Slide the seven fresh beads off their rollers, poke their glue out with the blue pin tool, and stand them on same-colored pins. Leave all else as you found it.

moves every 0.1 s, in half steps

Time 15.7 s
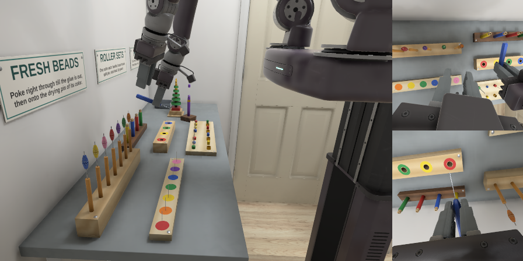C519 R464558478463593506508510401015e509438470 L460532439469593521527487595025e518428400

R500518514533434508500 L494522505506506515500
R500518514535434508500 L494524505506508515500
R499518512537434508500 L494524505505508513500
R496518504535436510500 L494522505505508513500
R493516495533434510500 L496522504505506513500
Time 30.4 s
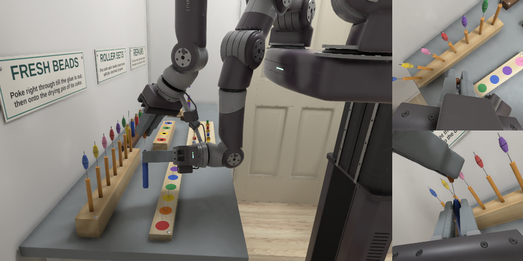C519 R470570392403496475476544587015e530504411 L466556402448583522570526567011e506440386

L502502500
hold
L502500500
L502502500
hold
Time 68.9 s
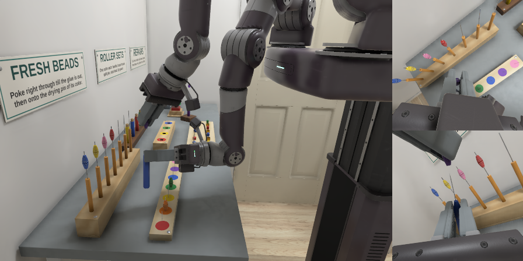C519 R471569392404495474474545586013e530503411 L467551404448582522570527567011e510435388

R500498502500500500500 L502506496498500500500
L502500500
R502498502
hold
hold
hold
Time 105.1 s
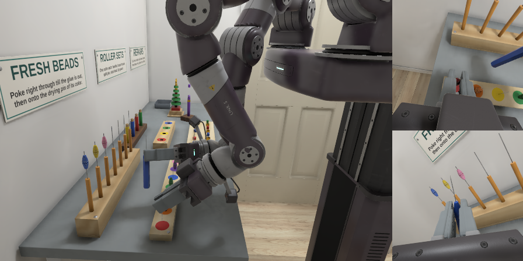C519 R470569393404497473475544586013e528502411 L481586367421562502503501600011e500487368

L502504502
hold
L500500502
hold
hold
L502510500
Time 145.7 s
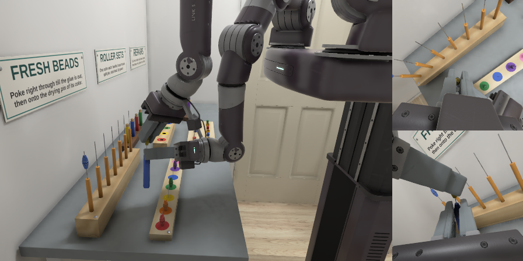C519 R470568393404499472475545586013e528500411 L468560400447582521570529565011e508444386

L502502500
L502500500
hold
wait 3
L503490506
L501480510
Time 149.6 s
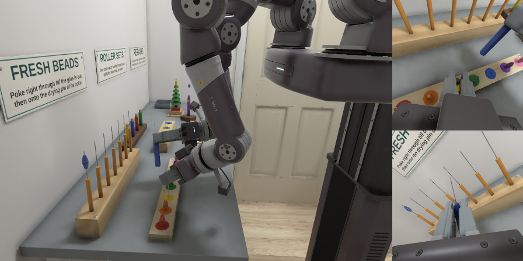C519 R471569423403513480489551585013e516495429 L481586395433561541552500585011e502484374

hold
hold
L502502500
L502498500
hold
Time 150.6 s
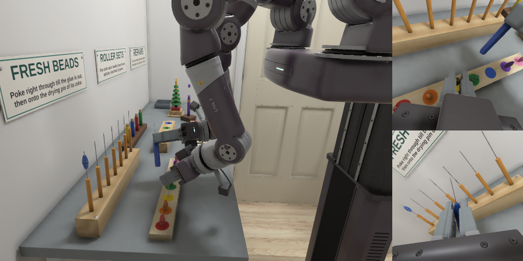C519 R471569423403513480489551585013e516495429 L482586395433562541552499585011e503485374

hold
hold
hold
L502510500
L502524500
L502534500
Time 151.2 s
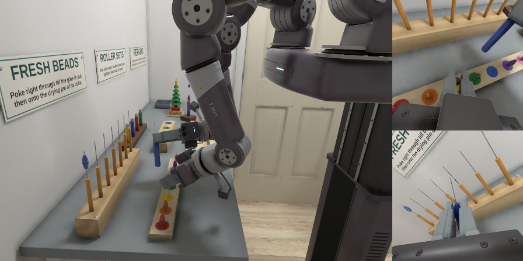C519 R471569423403513480489551585013e516495429 L482589395433562542552499585011e503488374

L500534500
L500526500
L502516500
hold
L500500500500500500514
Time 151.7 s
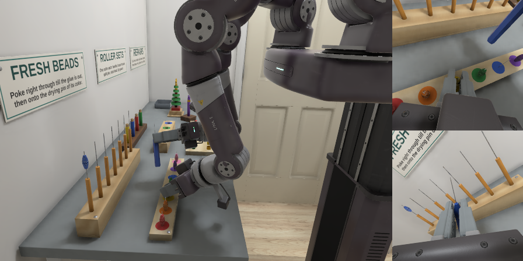C519 R471569423403513480489551585013e516495429 L482595395433562541552499585011e504493374

hold
hold
hold
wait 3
L502484502
R502498498 L502464500
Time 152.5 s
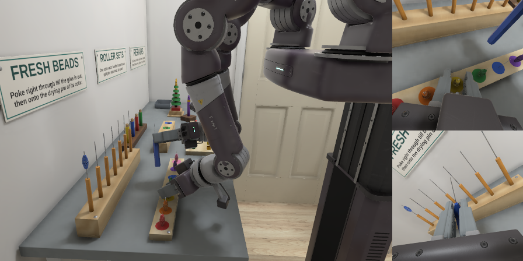C519 R471569423403513480489551585013e516495429 L482594395433562541552499585025e503492374

R501498490500498498500 L495442494
R497498476499496494500 L486430485
R490500449499490488500 L468430465
R485502421500486482500 L450438447
R483502401500482478500 L439444434502498498500
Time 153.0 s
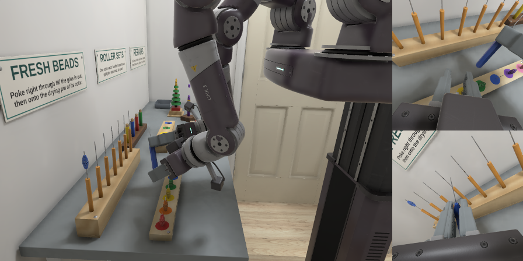C519 R469570413405520474488552584013e517490424 L475578388433562541552499585025e501475365

R484502393499482476500 L434448429
R484502393499480476500 L432448427
R483502395499480476500 L432448429
R481502399499480476500 L435450435500500500500
R478504406500482478500 L439454442502500498500
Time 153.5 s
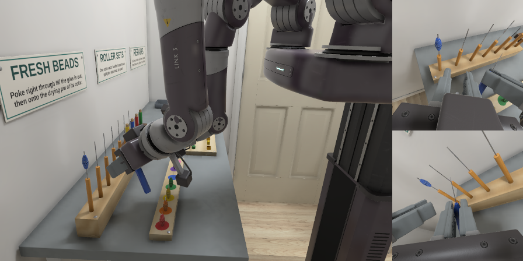C519 R464571384417538459485556582013e518480414 L457565369434562541552498586025e501460347

R467508423498488484500 L449468461
R459512442499492490500 L462480480
R462512464 L475490495
R470508481 L486494504
R485502496
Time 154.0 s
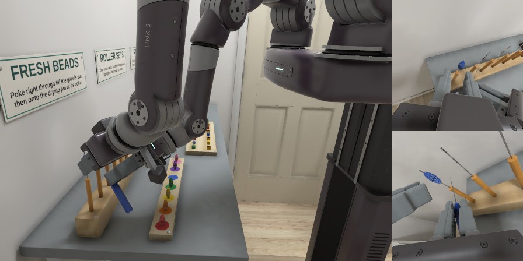C519 R454574369423545454485557581013e516483412 L448560363434563542552497586025e501457344

hold
R502498502 L502498502
hold
R500498502 L500498502
R488498503 L491498509
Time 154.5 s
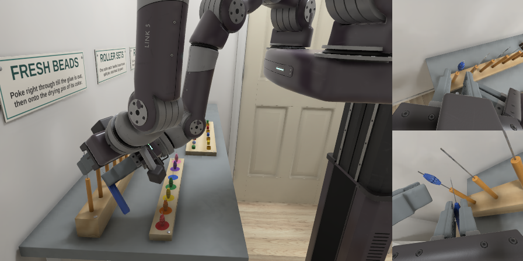C519 R454574369423545454485557581013e516483412 L448560363434563542552497586025e501457344

R476498505 L481498514498500500500
R470498503 L476498519
R470496501500502500500 L474498519
R477496496 L482498516
R487498495 L489498509
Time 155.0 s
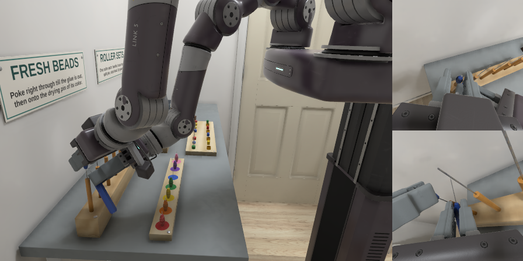C519 R446574369423545454485557581013e514485414 L441560367434563541552498586025e499458348

hold
L500498502
hold
hold
L502498502500500502475
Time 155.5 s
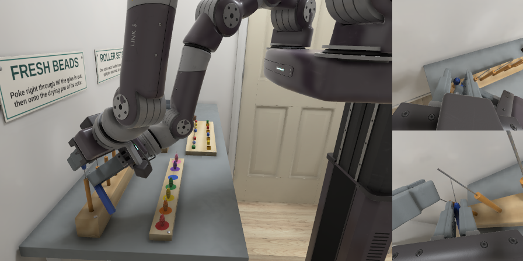C519 R446574369423545454485557581013e514485414 L441560368434563541552498586025e499458348

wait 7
L502498504
hold
hold
L502490504
L502480502
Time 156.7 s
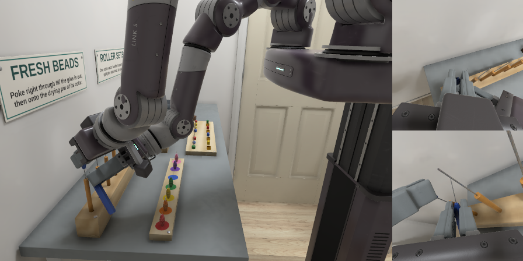C519 R446574369423545454485557581013e514485414 L441559368434563541551498586011e499458348

L502470502
L502464502500500500500
L500462502
L500462502
L500466502
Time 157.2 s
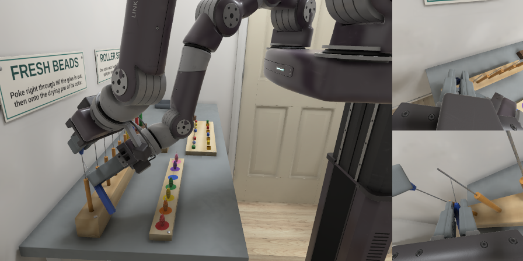C519 R446574369423545454485557581013e514485414 L441551368434563541551498586011e501450349

L502472502
L502484502
hold
L500498502
hold
R502496500 L502498502
R516496502 L512496501
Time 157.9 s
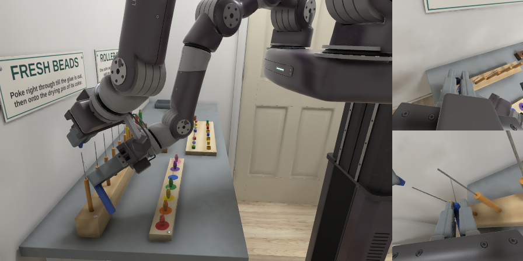C519 R446574369423545454485557581013e514485414 L441548368434563541551498586011e503447349

R539498504 L525494503498500500500
R560496512500500504500 L540490512496502498500
R571494522499502510500 L549490527492504499500
R560490538500508522500 L552494555482508498500
R544488550501512532500 L551500581473514495500
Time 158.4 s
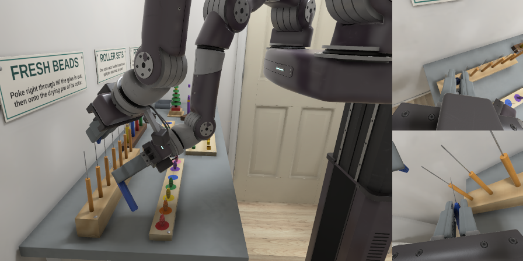C519 R460573373419539456483556581013e519483410 L450547373435566538554504584011e506442354

R532486557500514536500 L550504593469516491500
R531486561500514538500 L551504597469516491500e518474595
R533486559502514538500 L551502597469516493500e523478598
R532484557502514538500 L548500591469516495500e526480594
R530486551500512534500 L544506576473514495500
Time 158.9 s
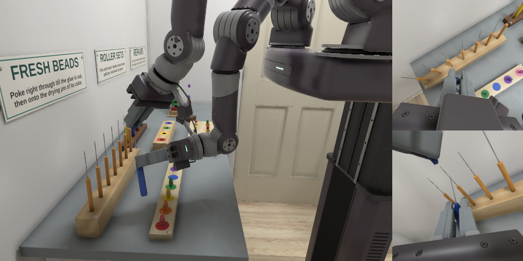C519 R468570388406512467476548585013e525495410 L463548398444579526565522572011e512435379

R522486540499510526500 L534510557479510494500
R513492525500506516500 L519514528488506497500
R505494511 L507514505
hold
hold
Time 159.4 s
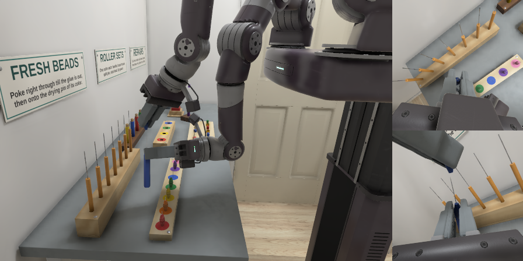C519 R470568393404499471474545586013e527500411 L467551405447582521570528566011e514436387

R502498500
L504498500
hold
L504500500500502502500
L506500499498502504500
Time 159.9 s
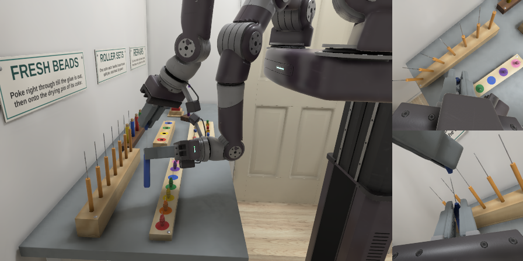C519 R471568393404499471474545586013e527500411 L467551405447582521570528566011e514437387

L508500497498502504500
L506500499500502504500
L504500500
L502502500
L502502498
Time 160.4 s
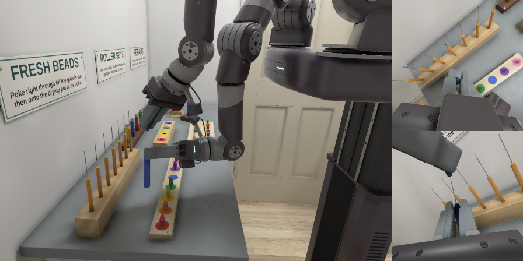C519 R471568393404499471474545586013e527500411 L468552404445581522570530565011e513437387

L502502498
L502502498
L502504500
L504504498
L504504498
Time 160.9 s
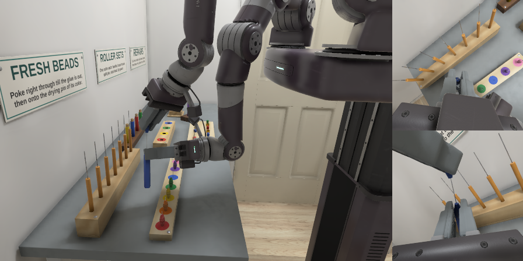C519 R471568393404500471474545586013e527500411 L468553404445581522570530565011e513438386

hold
hold
hold
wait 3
L502502500
hold
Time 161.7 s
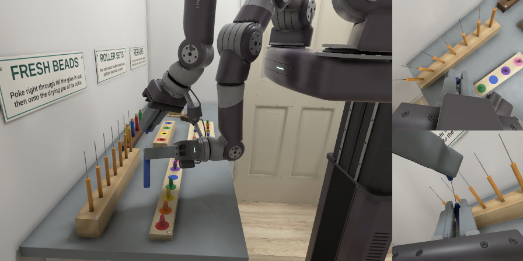C519 R471568393404500471474545586013e527500411 L468553403445581522570530565011e513439386

L502502500
hold
L504502500
hold
hold
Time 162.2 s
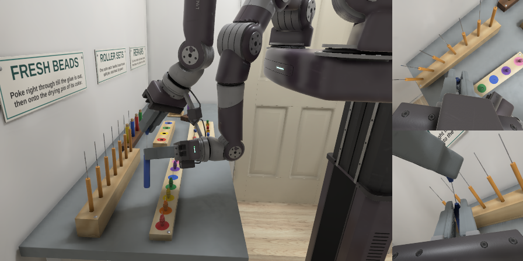C519 R471568393404499471474545586013e527500411 L468554403445581522570530565011e512439386

L502502498
hold
hold
L502502500
hold
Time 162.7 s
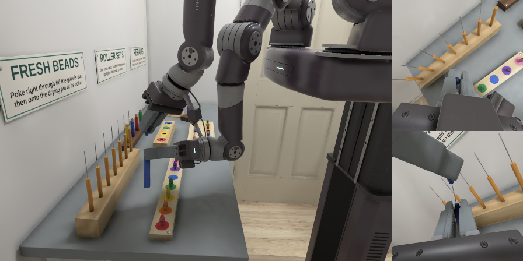C519 R471568393404500471474545586013e527500411 L468554403445581522570530565011e512440386

L504502500
hold
L504502500
L502502500
L502502500
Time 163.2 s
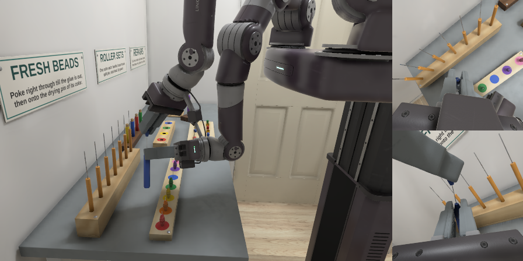C519 R471568393404500471474545586013e527500411 L468555403445581522570530565011e512440386

L502502500
hold
L502502500
hold
L502502498
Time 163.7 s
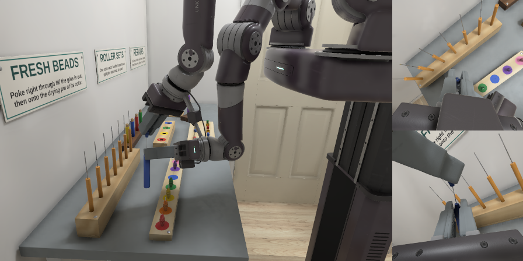C519 R471568393404500471474545586013e527500411 L468555402445581522570530565011e511441386

hold
hold
L502502500
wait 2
L502500500
L502502500
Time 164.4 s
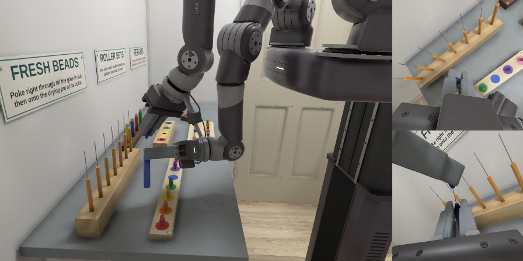C519 R471568393404499471474545586013e527500411 L468556402445581522570530565011e511441386

hold
L502502500
hold
L502502498
hold
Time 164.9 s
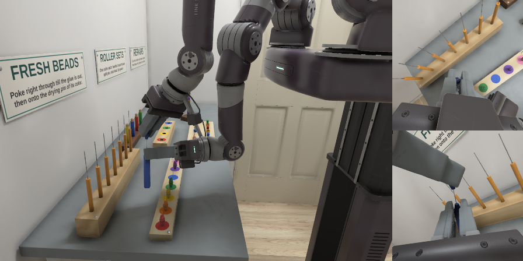C519 R471568393404500471474545586013e527500411 L468556402445581522570530565011e511442386

hold
L504502500
hold
L502502500
L502502498
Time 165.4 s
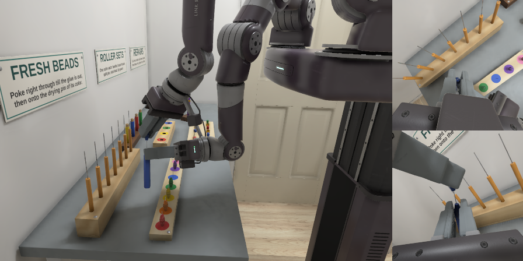C519 R471568393404500471474545586013e527500411 L468557402445581522570530565011e511442386

hold
hold
L502502500
L502502500
hold
L502502500
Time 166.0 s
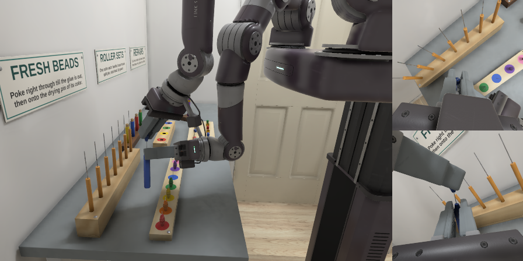C519 R470568393404500471474545586013e527500411 L468557401445581522570530565011e510443385

L502502498
hold
L504502500
L504502500
hold
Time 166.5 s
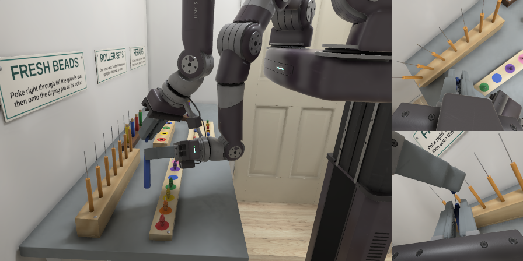C519 R471568393404500471474545586013e527500411 L468558401445581522570530565011e510443385

L502502500
hold
L502502498
hold
hold
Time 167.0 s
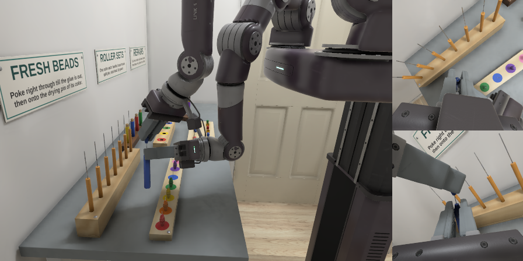C519 R470568393404500471474545586013e527500411 L468559400445581522570530565011e510444385

L502500500
L502502500
hold
hold
L502502500
hold
